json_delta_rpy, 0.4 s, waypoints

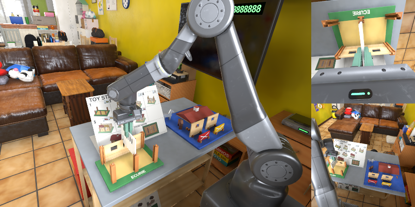R 508 242 932, -1 0 -100, -1 100 0, 5. Base. Camera -46 508 1383, 73 -53 -44, -57 -82 6

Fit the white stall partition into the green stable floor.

{"arm": {"position": {"x": -0.6, "y": -0.4, "z": -37.9}, "rotation": {"roll": -0.1, "pitch": 0.0, "yaw": 0.1}, "grip": 0.00}, "base": {"forward": 0.0, "left": -0.1, "turn_left": 0.0}}
